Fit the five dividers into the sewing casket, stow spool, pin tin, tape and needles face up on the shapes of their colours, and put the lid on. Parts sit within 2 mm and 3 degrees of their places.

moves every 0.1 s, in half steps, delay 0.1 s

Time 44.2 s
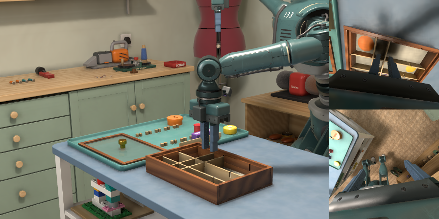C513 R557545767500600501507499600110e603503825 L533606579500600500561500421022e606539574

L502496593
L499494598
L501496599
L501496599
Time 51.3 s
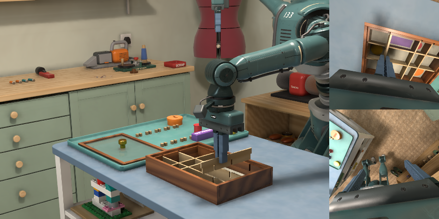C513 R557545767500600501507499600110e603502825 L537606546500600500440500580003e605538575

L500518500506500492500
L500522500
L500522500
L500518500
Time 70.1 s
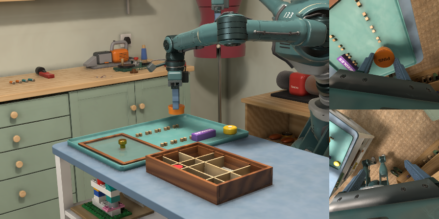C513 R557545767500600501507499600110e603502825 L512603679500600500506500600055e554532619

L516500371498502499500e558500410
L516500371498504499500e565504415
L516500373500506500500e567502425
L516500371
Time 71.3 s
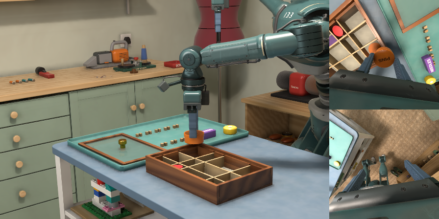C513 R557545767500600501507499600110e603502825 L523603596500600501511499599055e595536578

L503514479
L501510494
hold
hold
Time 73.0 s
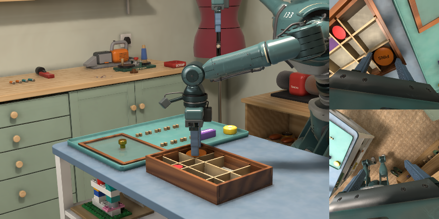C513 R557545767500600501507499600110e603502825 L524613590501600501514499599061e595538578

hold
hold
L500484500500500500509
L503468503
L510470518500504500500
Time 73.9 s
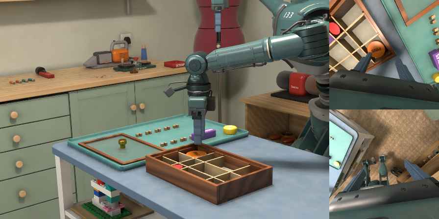C513 R557545767500600501507499600110e603502825 L528607599500600501520499598068e598537577

L554500614500530500500
L555500617500534500500e478488510
L555500617501538498500
L555500617501536498500
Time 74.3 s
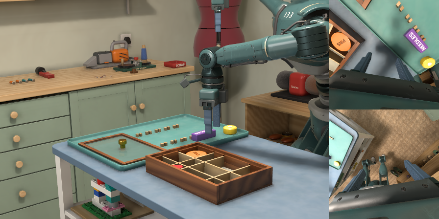C513 R557545767500600501507499600110e603502825 L542607628500600500545500589068e593535579

L555502617500532500500
L552500609502526501500
L546502598503520499500
L532508569501514498500e444492541
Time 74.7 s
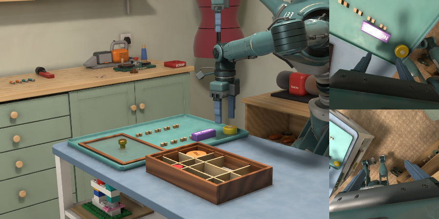C513 R557545767500600501507499600110e603502825 L552607650500600500562501578068e583535584

L520514542501508498500
L509510519
L502504505
hold
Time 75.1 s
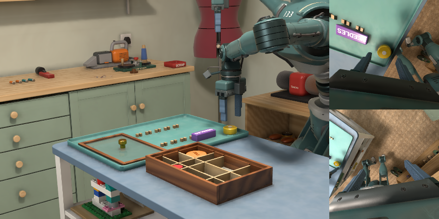C513 R557545767500600501507499600110e603502825 L557609660500600500568500573068e574534591

hold
L500500500
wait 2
L497522501
L494540504
L496540505
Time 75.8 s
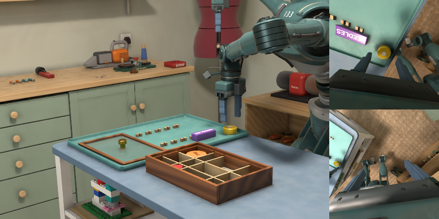C513 R557545767500600501507499600110e603502825 L557612661501600500568499574068e573536592

L499532502
L500518500
hold
hold
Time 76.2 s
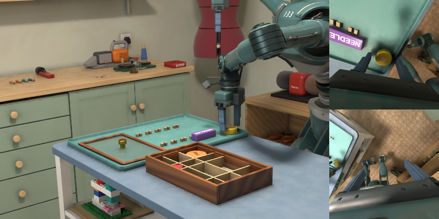C513 R557545767500600501507499600110e603502825 L556618661501600500568499574068e572538593

L500500500499500502473
hold
hold
hold
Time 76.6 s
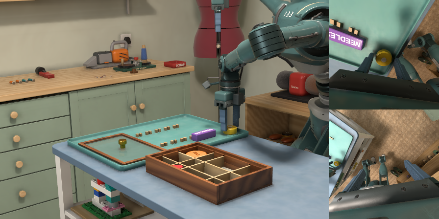C513 R557545767500600501507499600110e603502825 L556618661500600500568500574048e572538593

hold
hold
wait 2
L500484500
L500466500
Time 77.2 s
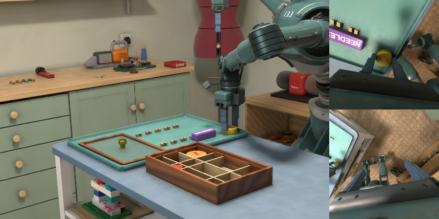C513 R557545767500600501507499600110e603502825 L556616661500600500568500574045e572538592

L500448496
L499440487
L495456467
L491478441
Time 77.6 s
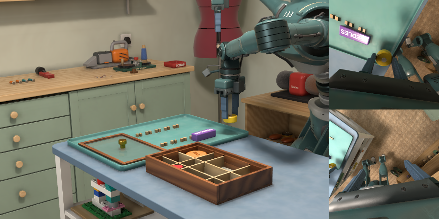C513 R557545767500600501507499600110e603502825 L556606659499600500568500573045e575534590

L487492413
L487498393
L487500382500498500500
L485500382498496499500
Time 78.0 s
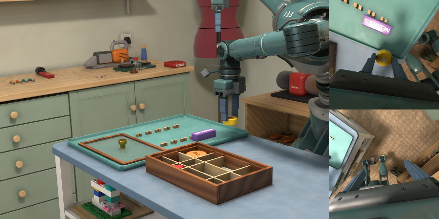C513 R557545767500600501507499600110e603502825 L553604635500600501567500574045e598537577

L485500382
L485500382
L484500381500498500500
L484500381500496500500
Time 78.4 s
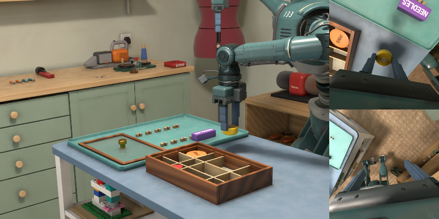C513 R557545767500600501507499600110e603502825 L550604609500600501566499575045e614539573

L485500382e537512495
L485500382e524512500
L485498382497498501500e513506501
L485498383497496501500e501500503
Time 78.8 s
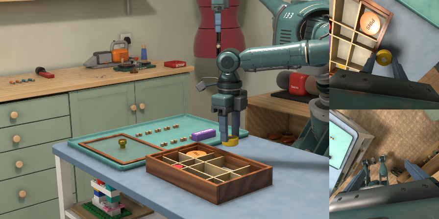C513 R557545767500600501507499600110e603503825 L547604586500600501565499576045e619541572

L483500383
L483500383
L484500385
L483500391
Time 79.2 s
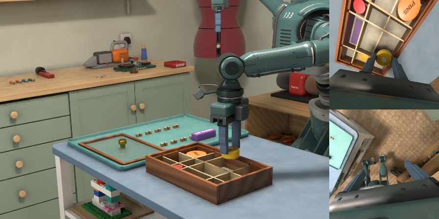C513 R557545767500600501507499600110e603503825 L544604560500600501563499577045e618541572

L484500409
L488502435
L492508464e471492507
L496514485
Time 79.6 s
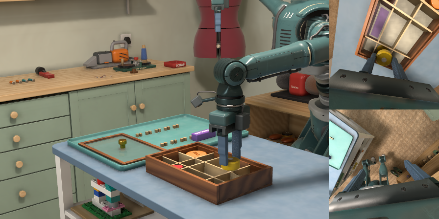C513 R557545767500600501507499600110e603502825 L542605541500600500563500577045e608539574

L497512497
hold
hold
hold
hold
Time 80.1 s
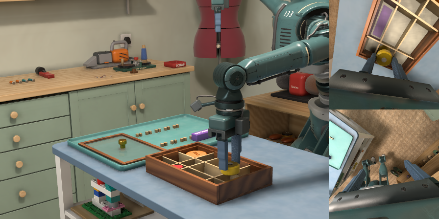C513 R557545767500600501507499600110e603502825 L542607541500600500564500577045e607539574

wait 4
L499514502500498500500
L499526502500494500500
L499528502
L499522502
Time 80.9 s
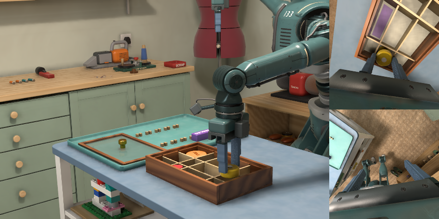C513 R557545767500600501507499600110e603502825 L542609541500600500562500579045e607539574

L500518500
L500514500
hold
L500502500500500500510
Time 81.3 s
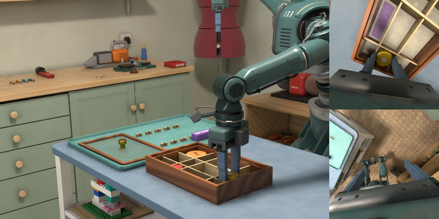C513 R557545767500600501507499600110e603502825 L542614541500600500561500579045e606540574

L500500500500500500503
hold
hold
hold
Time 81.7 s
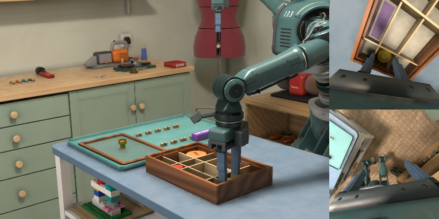C513 R557545767500600501507499600110e603502825 L542614541500600500561500579048e606540574

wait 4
L501498498
hold
hold
hold
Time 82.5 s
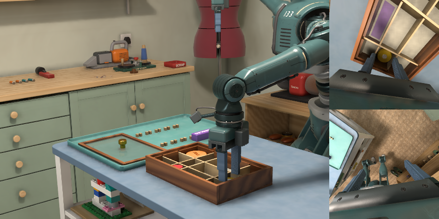C513 R557545767500600501507499600110e603502825 L542614541500600500561500579048e606540574

L497500503501506494460
L492498503501512487460
L492496503500516485460
L492496503500516485463
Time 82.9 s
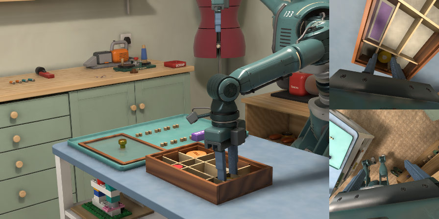C513 R557545767500600501507499600110e603502825 L540613541507600500567495574029e600540576

L492498503500516485500
L492498503498514484500
L493496501498514484500
L493496501500514485500
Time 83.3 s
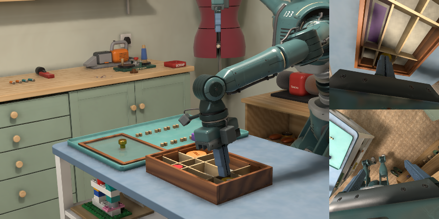C513 R557545767500600501507499600110e603502825 L539612542518598499573488567000e593541579

L493504501501512487500
L495512502500508491500
L497516501
L500518500500502500500
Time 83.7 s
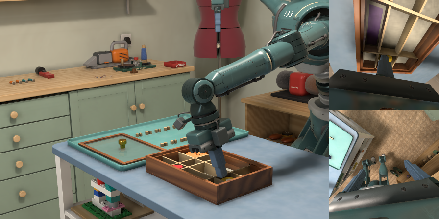C513 R557545767500600501507499600110e603502825 L538614542526597497577481561000e584542583

L500512500
hold
hold
L502502496
L504502495
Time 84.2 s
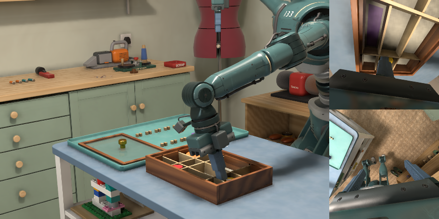C513 R557545767500600501507499600110e603502825 L538615542525597497577482561000e584544584

L504500495
hold
L501490498
L503478497
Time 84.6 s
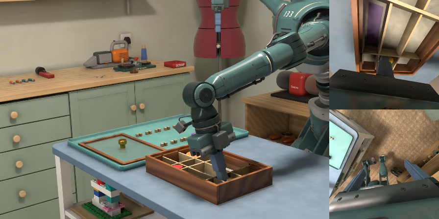C513 R557545767500600501507499600110e603502825 L538615541525597497578482560000e584544584

L510478493500500509500
L514484489503500519500
L519486487503500523500
L518488489503500523500
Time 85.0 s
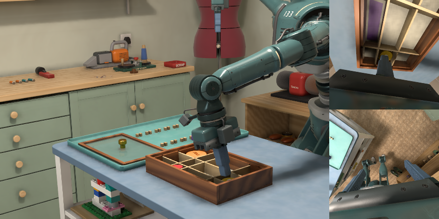C513 R557545767500600501507499600110e603502825 L541611540517599498579488560000e596540578

L518486489503500523500
L516488490504500521500
L510492493503500512500
hold
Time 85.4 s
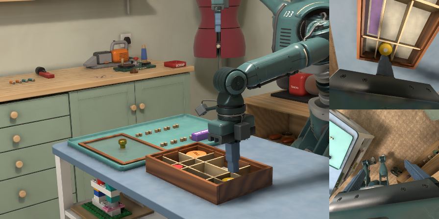C513 R557545767500600501507499600110e603502825 L545608537500600500580500560000e608539574

hold
hold
hold
L501494513500498500540
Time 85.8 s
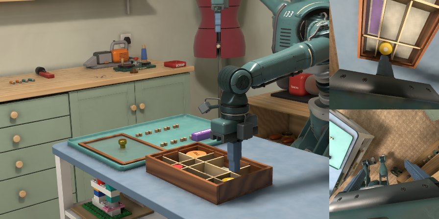C513 R557545767500600501507499600110e603502825 L544608537500600500580500560000e608539574

L499488532500498500540
L494490561500498500540
L491496588500498500540
L489500607500500500540
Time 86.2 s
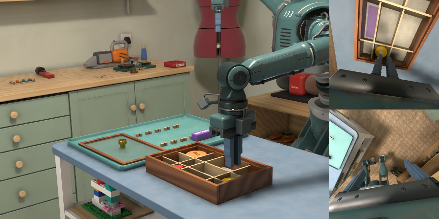C513 R557545767500600501507499600110e603502825 L544607545500600500579500561017e611539573

L489500618500500500540
L489500622501500498540
L491500623501500498540
L488500624502498501540
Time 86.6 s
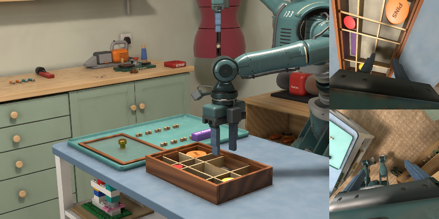C513 R557545767500600501507499600110e603502825 L541606573500600500579500561058e614539573

L488502624502496501540
L489502622501498498537
Re500500500 L489500622e446490513
L489500622502498501500e440486517
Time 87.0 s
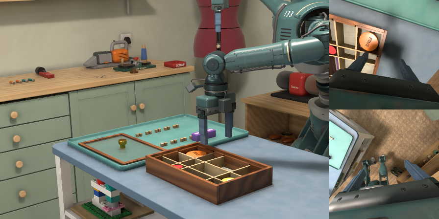C513 R557545767500600501507499600110e603502825 L538607601501600499578500562094e604538575

L487498621
L488500624
L489500622
L491502612
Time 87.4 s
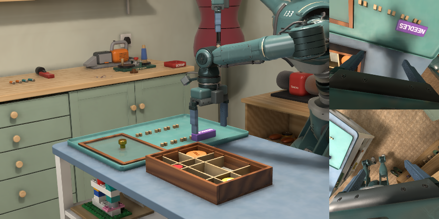C513 R557545767500600501507499600110e603502825 L536606624500600500578500563108e593537579

L491502597e432490544
L493508569e449492536
L494512543
L498510519
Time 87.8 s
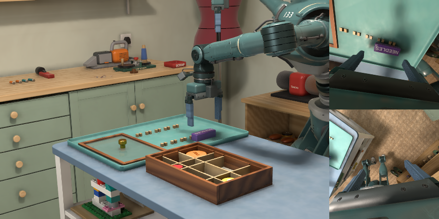C513 R557545767500600501507499600110e603502825 L534608646500600500578500563108e576536589

L500504504
hold
hold
hold
L498518499500498500500
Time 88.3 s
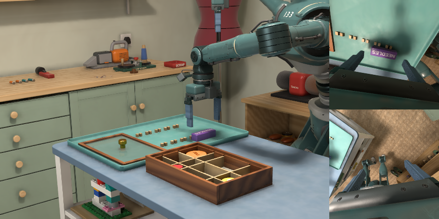C513 R557545767500600501507499600110e603502825 L534609648500600500578500563108e576536589

L498536499
L499540502
L500530500
L500516500
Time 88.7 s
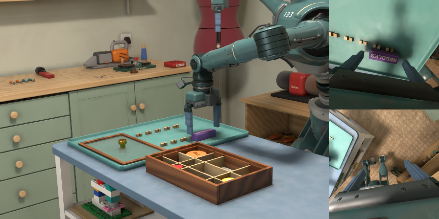C513 R557545767500600501507499600110e603502825 L533616648500600500577500564108e575539590

hold
hold
L500500500500500500473
hold
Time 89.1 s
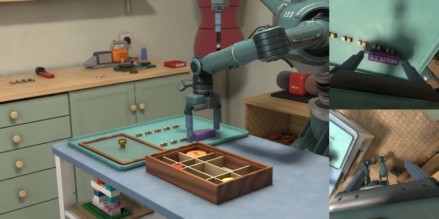C513 R557545767500600501507499600110e603502825 L533617648500600500577500564108e575539590

hold
hold
hold
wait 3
L500484500
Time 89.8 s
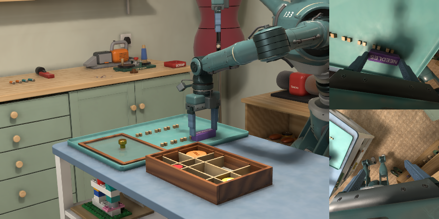C513 R557545767500600501507499600110e603502825 L533617648500600500577500564085e575539590

L498464499
L498446495500498500500
L499438487500494500500
L496454461500486500500
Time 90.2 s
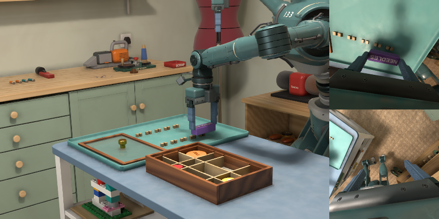C513 R557545767500600501507499600110e603502825 L533610647500600500577500564085e576537589

L492478435500476500500
L487492407500462500500
L485498388500452500500e553496469
L484502379498446499500e553498471
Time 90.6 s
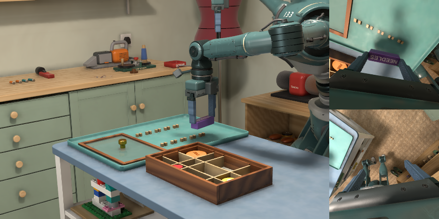C513 R557545767500600501507499600110e603502825 L531603631500600501559500580085e588536581

L483500376498444499500
L483500376500444500500
L485500377500444500500
L485500377497444501500
